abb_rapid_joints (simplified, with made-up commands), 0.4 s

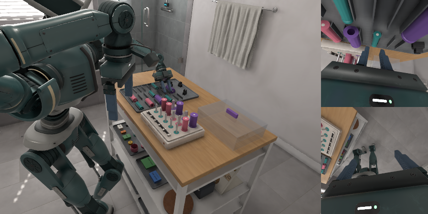R joints 147 52 -115 112 -51 98 -125, 349 -227 379, 0 0 -100, 0 -100 0, 110. L joints 86 96 -114 90 139 -49 92, 386 479 64, 42 -52 -74, 79 61 2, 30. Torso joints 408. Base. Camera 518 -667 662, -12 84 -53, 98 18 5
T_ROB_R: MoveAbsJ [147.1,51.8,-115.0,112.1,-51.2,98.4,-124.5], v10, fine, tool0;
T_ROB_R: g_MoveTo 110.0;
T_ROB_L: MoveAbsJ [86.5,95.9,-113.7,89.9,139.4,-48.6,91.9], v10, fine, tool0;
T_ROB_L: g_MoveTo 30.0;
Set_torso [407.5];
Set_base [0.0,0.0,0.0];

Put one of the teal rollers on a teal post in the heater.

T_ROB_L: MoveAbsJ [86.1,95.7,-115.5,88.1,144.9,-48.4,88.5], v20, fine, tool0;
Set_base [-0.3,0.0,0.0];
